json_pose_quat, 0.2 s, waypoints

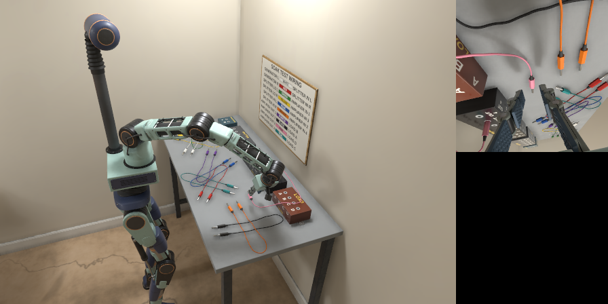R 542 -219 82, -4 57 -82, -100 -9 -1, 33. Base. Camera 41 -1360 1098, 25 80 -54, 95 -30 0
{"arm": {"position": [0.542, -0.219, 0.082], "rotation": [0.203, -0.704, 0.645, 0.218], "gripper": 0.033}, "base": [0.000, 0.000, 0.000]}

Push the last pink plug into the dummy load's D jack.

{"arm": {"position": [0.543, -0.219, 0.078], "rotation": [0.202, -0.703, 0.646, 0.218]}}
